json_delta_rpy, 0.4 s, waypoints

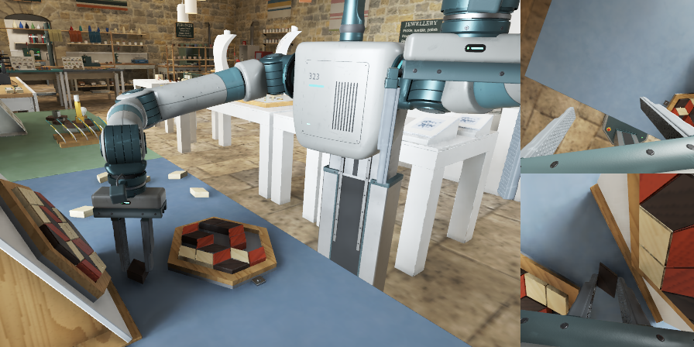R 656 -123 35, 0 0 -100, 68 -73 0, 38. L 507 381 315, 0 0 -100, 40 -92 0, 128. Base. Camera 956 476 458, -71 -62 -33, -66 75 2

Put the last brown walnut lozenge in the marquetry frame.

{"right": {"position": {"x": -40.9, "y": 21.6, "z": 42.4}, "rotation": {"roll": 0.0, "pitch": -0.2, "yaw": 14.9}, "grip": 0.27}, "left": {"position": {"x": -0.1, "y": 0.1, "z": 0.0}, "rotation": {"roll": 0.1, "pitch": 0.0, "yaw": 0.0}}}
